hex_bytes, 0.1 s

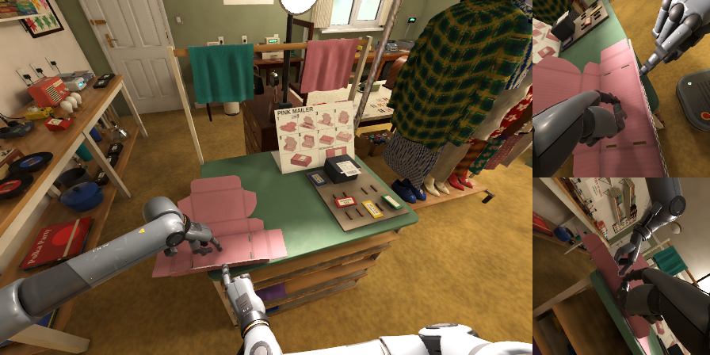R -71 630 211, 1 81 58, -55 -48 68, 0, tips 35 77 95, 30 119 117, 6 40 65, -13 38 60. L -223 623 308, -27 95 -17, -81 -32 -50, 0, tips 35 -77 94, 30 -117 118, 6 -40 65, -13 -38 60. Base. Head -6 43. Camera 1455, 0 68 73, 100 0 0

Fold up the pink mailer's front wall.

7C773877C800800800FFF8008008007FC7D2812800800800800800800800800800800800800FFF8008008007FF817809800800800800800800800800800800800
